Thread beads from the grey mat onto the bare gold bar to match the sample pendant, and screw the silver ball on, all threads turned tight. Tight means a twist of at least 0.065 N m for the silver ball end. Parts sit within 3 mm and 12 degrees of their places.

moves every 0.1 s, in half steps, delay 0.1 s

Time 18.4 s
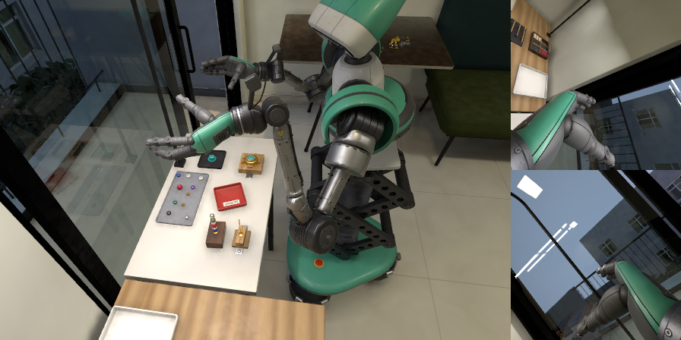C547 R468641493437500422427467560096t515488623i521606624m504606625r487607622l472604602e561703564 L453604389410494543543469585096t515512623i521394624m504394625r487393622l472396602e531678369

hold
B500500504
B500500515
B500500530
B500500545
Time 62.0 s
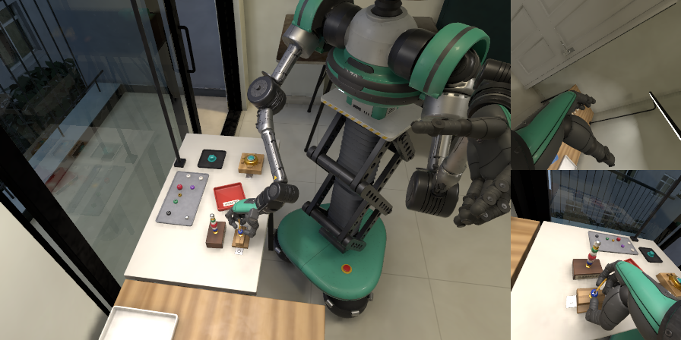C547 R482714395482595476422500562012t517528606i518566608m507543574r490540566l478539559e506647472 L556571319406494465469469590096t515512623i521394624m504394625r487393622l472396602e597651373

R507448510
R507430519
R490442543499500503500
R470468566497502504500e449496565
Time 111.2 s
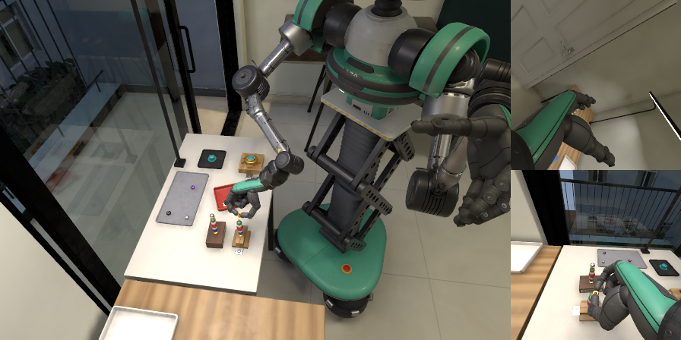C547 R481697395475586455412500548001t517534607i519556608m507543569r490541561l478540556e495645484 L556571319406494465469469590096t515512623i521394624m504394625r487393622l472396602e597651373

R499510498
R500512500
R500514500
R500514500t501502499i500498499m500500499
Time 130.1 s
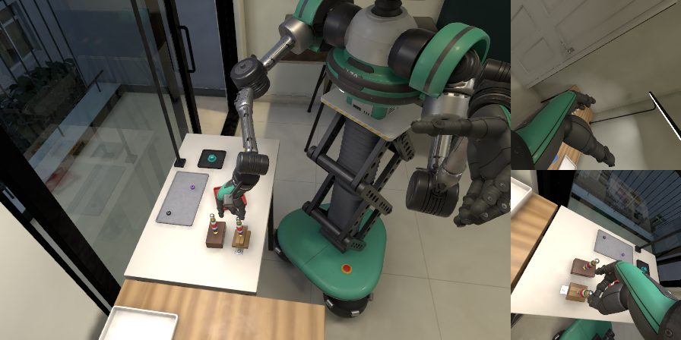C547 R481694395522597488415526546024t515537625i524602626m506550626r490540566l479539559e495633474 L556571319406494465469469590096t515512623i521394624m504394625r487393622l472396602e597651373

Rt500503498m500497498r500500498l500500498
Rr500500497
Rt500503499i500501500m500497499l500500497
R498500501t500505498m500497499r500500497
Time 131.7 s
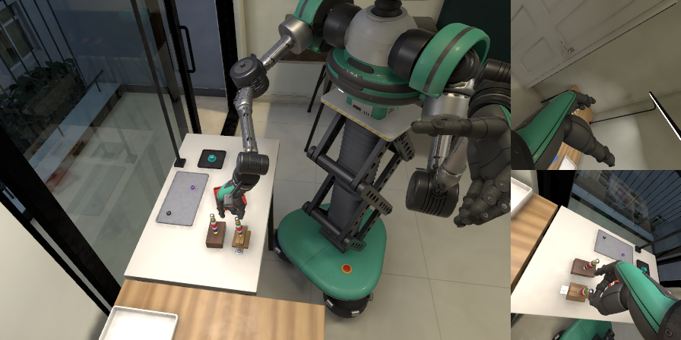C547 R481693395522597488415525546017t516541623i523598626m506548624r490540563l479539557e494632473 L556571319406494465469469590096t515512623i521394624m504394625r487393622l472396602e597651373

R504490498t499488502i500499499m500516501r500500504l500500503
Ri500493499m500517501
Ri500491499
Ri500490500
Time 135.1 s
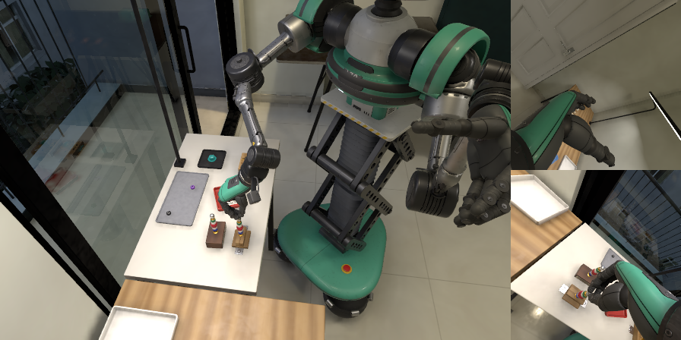C547 R482691395513599499401513509000t515541625i524553625m506551626r490540566l478539560e491630477 L556571319406494465469469590096t515512623i521394624m504394625r487393622l472396602e597651373

R498500501t500506498r500500497
R496504500t500504499m500498499l501500497
R497506499i500499500r500500497l500500498
R500506500l500500498
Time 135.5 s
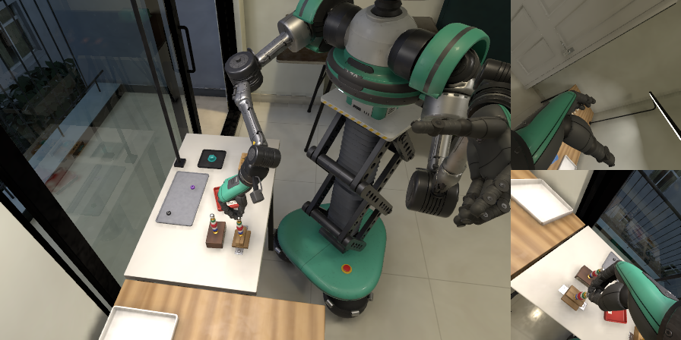C547 R481692395513599499401513506000t515542624i523553625m507551625r490540563l479539557e491630478 L556571319406494465469469590096t515512623i521394624m504394625r487393622l472396602e597651373

R500506500r500501498l500501498
R500506500e501496497
Rt500507498i500497499m499497499
R501504502t500508497m499496498r499501498l500501498
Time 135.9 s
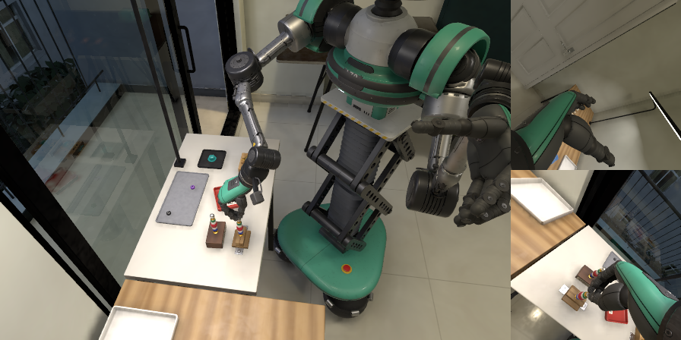C547 R481693395512599499401512506000t516543624i523553625m506550625r490541561l479540555e491630478 L556571319406494465469469590096t515512623i521394624m504394625r487393622l472396602e597651373

Rt500509497i499496498r499500497
Rm500495497r500501497l500501498
Rm500496498
R502500499t500503498i500500499m500500499r500500501l501499500
R503496501t500493500i500507500m500509500r500498503l500499502
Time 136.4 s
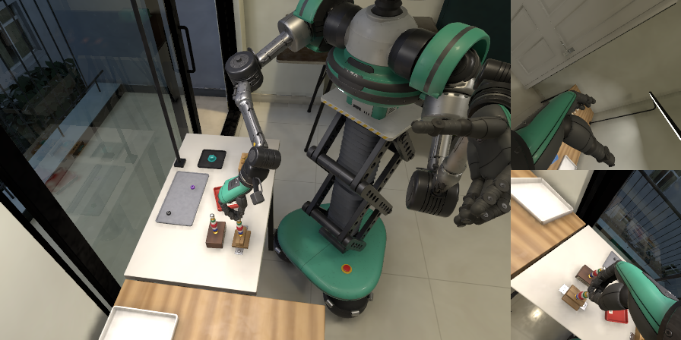C547 R481693395512599499401512506000t516544624i523553625m506550625r490542558l478541553e491630478 L556571319406494465469469590096t515512623i521394624m504394625r487393622l472396602e597651373

R502494499t499486500i501511500m500514500r500499506l500499503
R500496500500496500500t499486501i500510501l500499503
R502496499500478500500r500500504
R500498500500456500500l500500502
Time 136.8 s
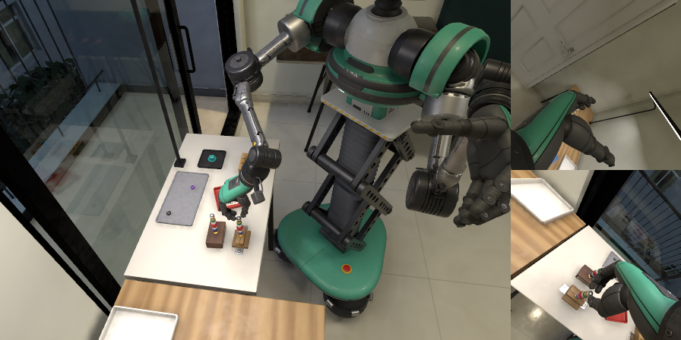C547 R482692395513599500401513503017t515531624i524563625m506563625r490541563l478540556e490629479 L556571319406494465469469590096t515512623i521394624m504394625r487393622l472396602e597651373

R498500501501428497500i500501500r500500502l500500502
R498504501501408497500e467484551
R500504500501398497500r500500501l500500502
R502504499501396497500
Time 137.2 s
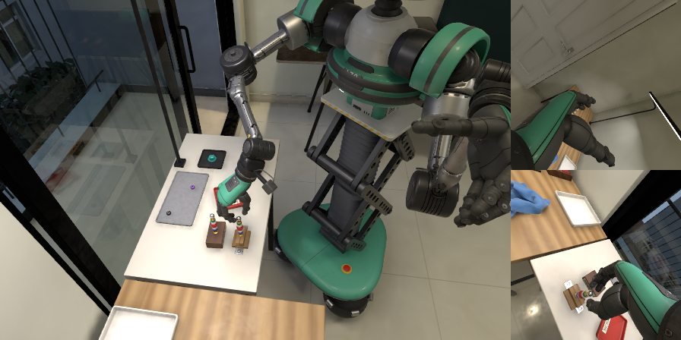C547 R482693395512599508415514449020t515529624i524565625m506564625r490541566l478540558e484627488 L556571319406494465469469590096t515512623i521394624m504394625r487393622l472396602e597651373

R502504499501396497500l501500501
R500504500502396499500l501499501e490490520
R500504500502396499500
R499504498502398499500
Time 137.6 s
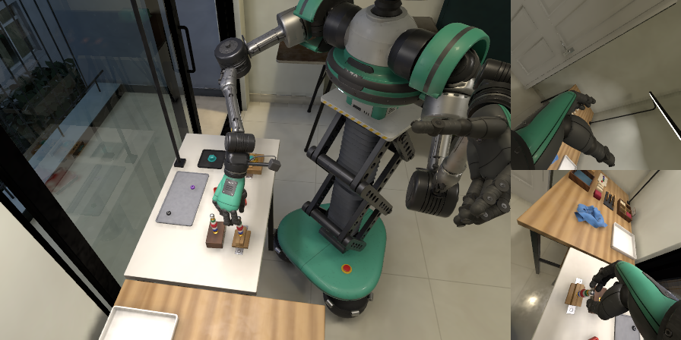C547 R482694395504599517475517405021t515529624i524565625m506564625r490540566l479539560e482625493 L556571319406494465469469590096t515512623i521394624m504394625r487393622l472396602e597651373

R501504497502400499500
R502504499502400499500
R502504499503398501500
R503506501501396502500
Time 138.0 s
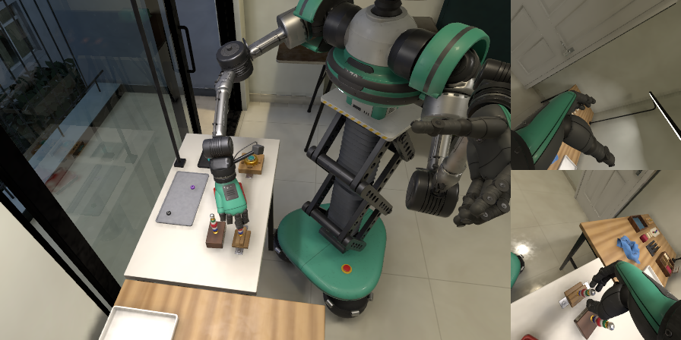C547 R481695395491598517546519413021t515529624i524565625m506564625r490540566l479539560e486628485 L556571319406494465469469590096t515512623i521394624m504394625r487393622l472396602e597651373

R503506501502396504500
R503506501500396504500
R503502501500396504500
R501504502500396504500
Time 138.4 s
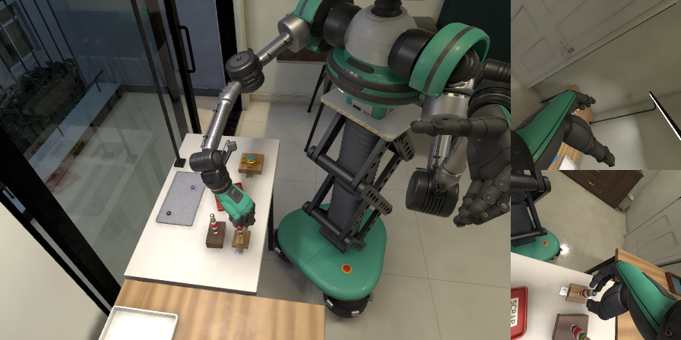C547 R481696395480598506593521469021t515529624i524565625m506564625r490540566l479539560e496627469 L556571319406494465469469590096t515512623i521394624m504394625r487393622l472396602e597651373

R501502502500412504500
R501500502502434504500
R499498503502462504500
R499498503501486502500
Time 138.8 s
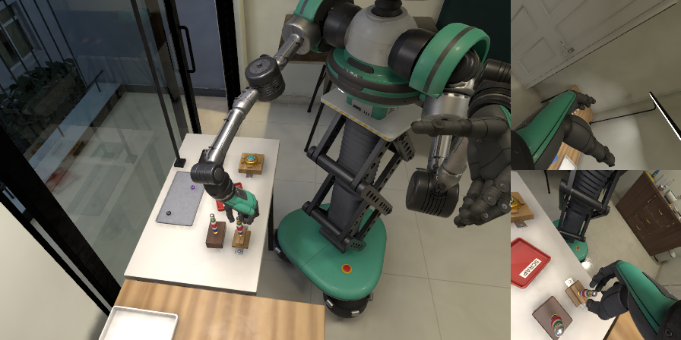C547 R482697395479598494594522525021t515529624i524565625m506564625r490540566l479539560e511623455 L556571319406494465469469590096t515512623i521394624m504394625r487393622l472396602e597651373

hold
hold
hold
hold
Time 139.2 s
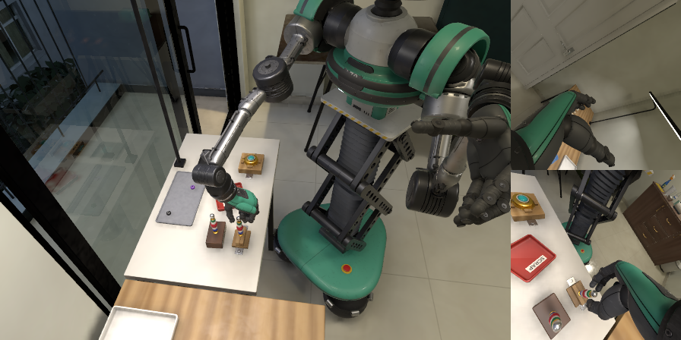C547 R481696395479597493593522527021t515529624i524565625m506564625r490540566l479539560e511623455 L556571319406494465469469590096t515512623i521394624m504394625r487393622l472396602e597651373

Rt500505500i500495500m500496500
R500498500
Rt500505500i500495500m500496500
R500500500500502500500t500505500i500495500m500495500e488502508
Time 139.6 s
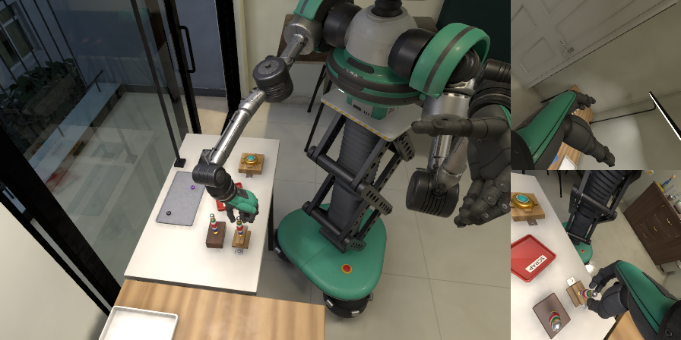C547 R482696395478597494593523527013t515533625i524561625m506561625r490540566l479539560e511623455 L556571319406494465469469590096t515512623i521394624m504394625r487393622l472396602e597651373

Rt500505500i500495500e484502512
R500500500500506500500t500503500i500494500m500495500
R499500498500524500500i500497500m500499500
R499500498500550500500t501506498i499498499m500498499l500500499
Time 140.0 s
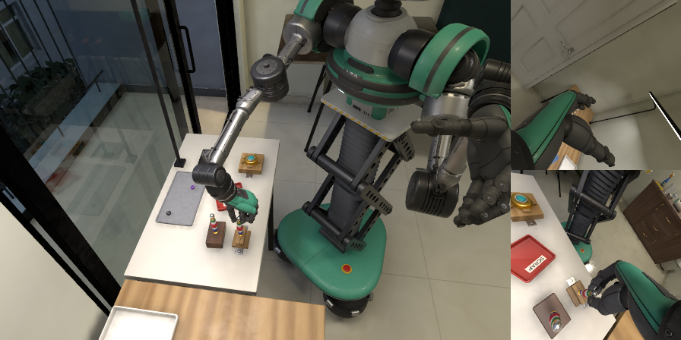C547 R481696395478597495595523523007t515535625i524556626m506558626r490540566l479539560e506624458 L556571319406494465469469590096t515512623i521394624m504394625r487393622l472396602e597651373

R499500498500580500500t501511496i499497498m500496498r500500497l500500497
R497498499499602498500t502512496i499496498m499495497l501500497e429524583
R497496499499612498500t502510497i499495498r500500497
R497496499497616499500r500500497l501501497
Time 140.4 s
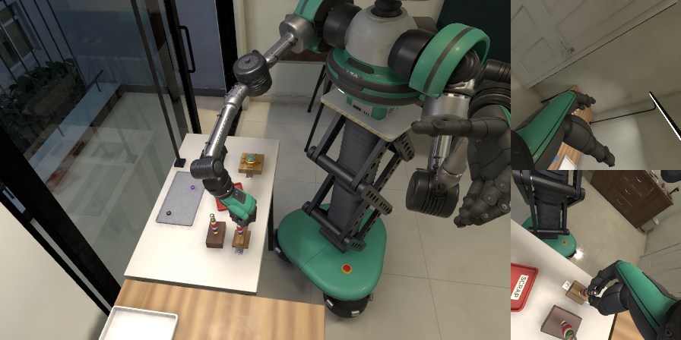C547 R481697395479597509590523464004t514538624i524556626m506558625r490540563l479539557e492628474 L556571319406494465469469590096t515512623i521394624m504394625r487393622l472396602e597651373

R499498498498614501500i498494498
R499498498500612500500t502508497r500500497l500500498e466496559
R499498498499606498500r500500497l500500498
R499498498497602499500e479478530
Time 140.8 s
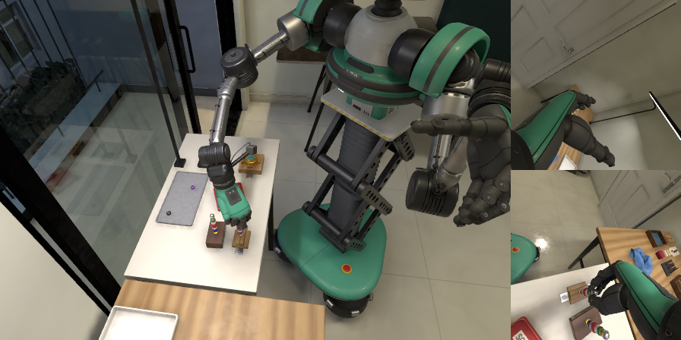C547 R481697395492597522534524409004t514538624i524556626m506558625r491540560l479540554e485628487 L556571319406494465469469590096t515512623i521394624m504394625r487393622l472396602e597651373

R497498499500602500500r500501497l500501498
R498498501500604500500
R498500501499608498500
R498500501499612498500r499501499l500501499e506500481
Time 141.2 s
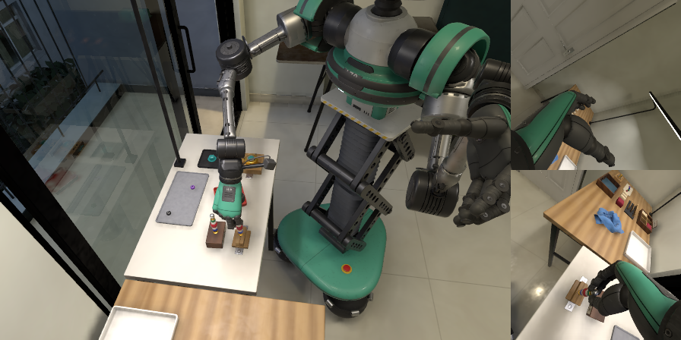C547 R482696395509597521462523411004t514538624i524556625m505557625r491541557l479540552e483625489 L556571319406494465469469590096t515512623i521394624m504394625r487393622l472396602e597651373

R498500501500616500500
R499500503500616500500
R501498502502616499500r500502499e529510450
R501500502502616499500
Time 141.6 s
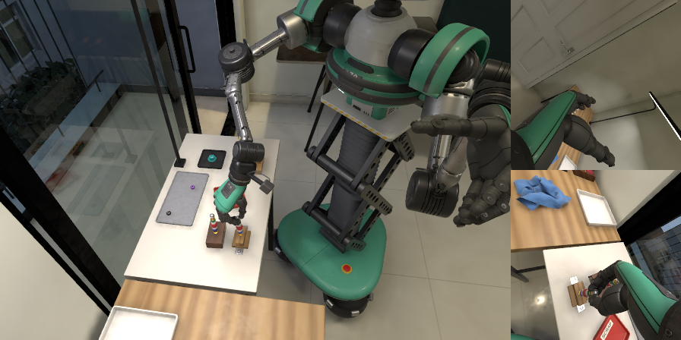C547 R482697395522597506408523469004t514538624i524556625m505557625r490542556l478541551e487627482 L556571319406494465469469590096t515512623i521394624m504394625r487393622l472396602e597651373

R501500502502616499500
R504500503501616497500e545510442
R504500503501616497500
R505500502502616499500e553496439
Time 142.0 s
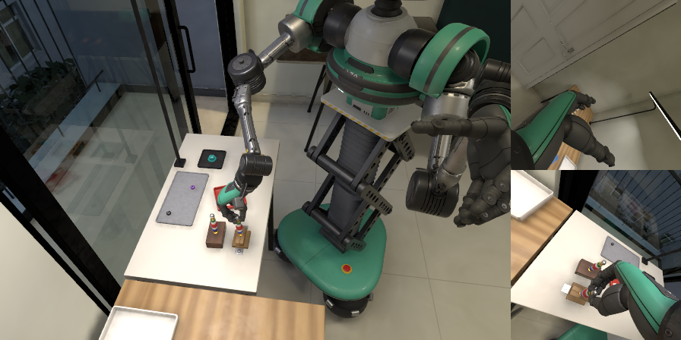C547 R481696394519597487416523550004t514538624i524556625m505557625r490543556l478541551e497630470 L556571319406494465469469590096t515512623i521394624m504394625r487393622l472396602e597651373

R505500502502616499500
R504498503502614499500e554480443
R504500503501602497500
R502498499500582500500
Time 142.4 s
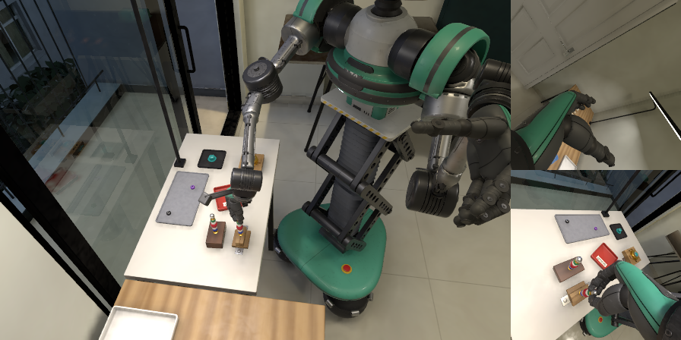C547 R481696394504597478482522596004t514537624i524556625m505557625r490543556l478541551e508626458 L556571319406494465469469590096t515512623i521394624m504394625r487393622l472396602e597651373

R503500501500554500500
R501500502500524500500
hold
hold
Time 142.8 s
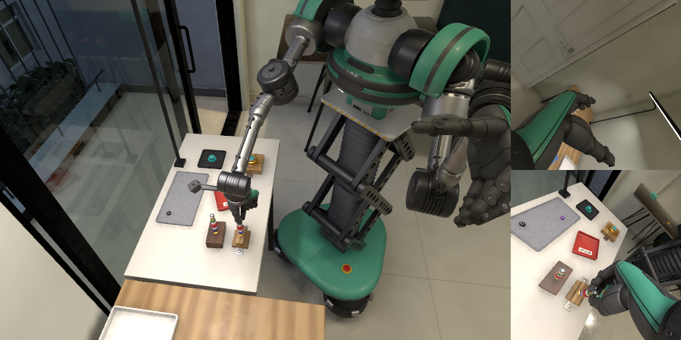C547 R482697394497597478514522596004t514537624i524556625m505557625r490543556l478541551e514625453 L556571319406494465469469590096t515512623i521394624m504394625r487393622l472396602e597651373

hold
hold
R499498498
hold
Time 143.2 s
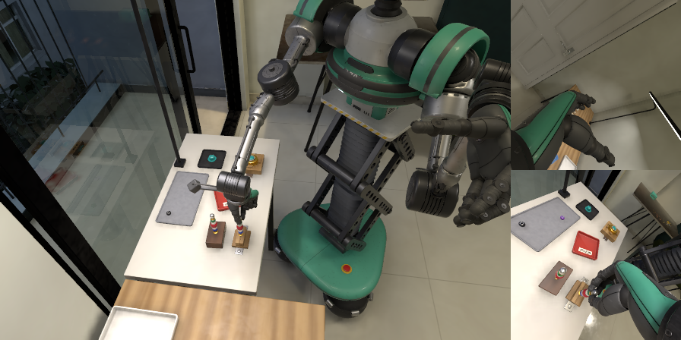C547 R482697395497597478514522596004t514537624i524556625m505557625r490543556l478541551e515624453 L556571319406494465469469590096t515512623i521394624m504394625r487393622l472396602e597651373

hold
hold
Rt503506498i499495498m500496498
R498500501t501502499i500498499m500499499
Rt500499500i500501500m500501500
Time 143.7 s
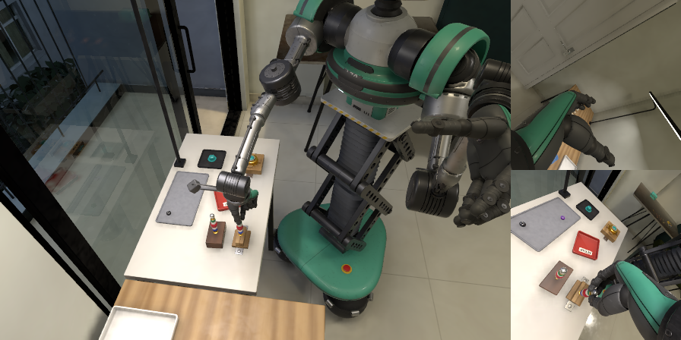C547 R481696394497597478514522596004t514537624i524556625m505557625r490543556l478541551e516624452 L556571319406494465469469590096t515512623i521394624m504394625r487393622l472396602e597651373

R500498500500494500500t500499500i500502500m500502500
R500498500500476500500t500498500i499502500m500502500
R498500501498454501500t500498500i500502500m500503500
R497500499498428501500t500495500i500506500m500505500r500499501l500500501e443510543
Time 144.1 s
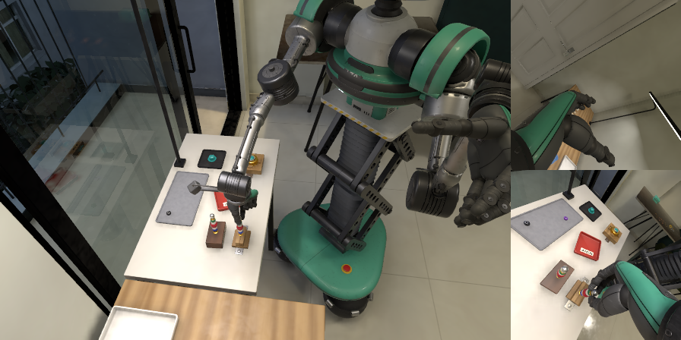C547 R481696394499597478502522597009t514535624i524558625m505559625r490543556l478541551e510626457 L556571319406494465469469590096t515512623i521394624m504394625r487393622l472396602e597651373

R496500502500406500500t501495500i500507500m500506500r500498503
R498498501500396500500i500505500m501503501r500497505l500498505
R499498498500394500500r500498506l500499503
R499500498500394500500t500499501r500500504l501498504
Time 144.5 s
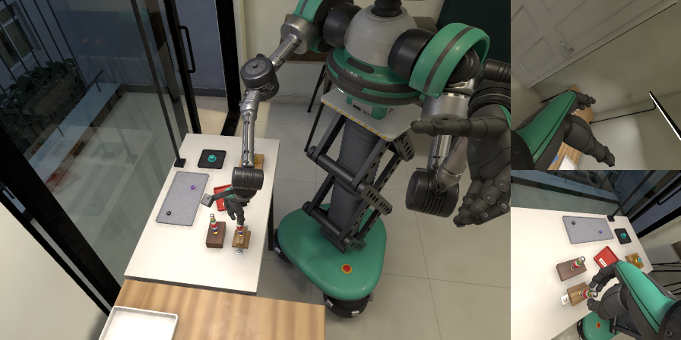C547 R481696394514597482439523576020t515530624i524565625m506565625r490540560l478540554e498627467 L556571319406494465469469590096t515512623i521394624m504394625r487393622l472396602e597651373

R499500498500394500500r500500502l501499503
R499498498498394501500r500500502
R501498497498396501500r500500502l500500502e461482548
R502498499500396500500r500500502
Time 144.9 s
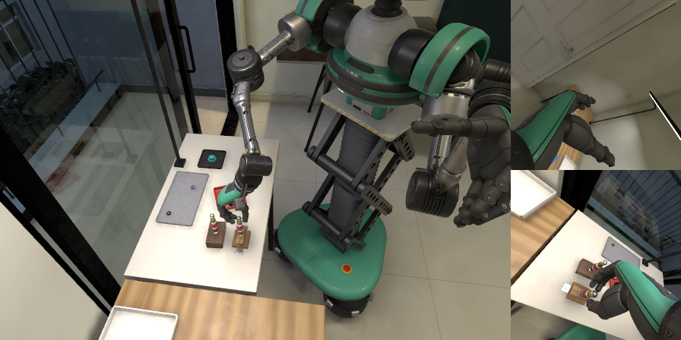C547 R481697394523597497403523510020t515529625i524565625m506564626r490540564l479539558e489624477 L556571319406494465469469590096t515512623i521394624m504394625r487393622l472396602e597651373

R502500499500394500500r500500502l500500502
R501500497500394500500e475490541
R501498497500394500500
R502498499500394500500
